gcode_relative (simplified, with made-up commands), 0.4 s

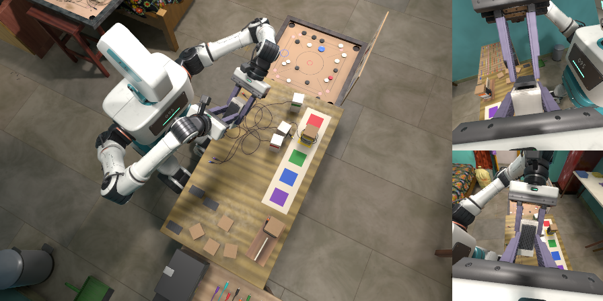R 381 108 455, 0 70 -71, 100 -1 -1, 37. L 380 118 406, 0 -75 -66, -100 0 1, 49. Base. Camera 719 -214 1416, -26 20 -95, 77 64 -7

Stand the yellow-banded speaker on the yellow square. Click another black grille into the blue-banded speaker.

T1 G91 G1 X0.4 Y-0.1 Z-5.5 A-1.0 B-0.1 C0.1 S0.3
T2 G91 G1 X0.0 Y0.0 Z0.0 A0.1 B-0.2 C0.0 S38.4
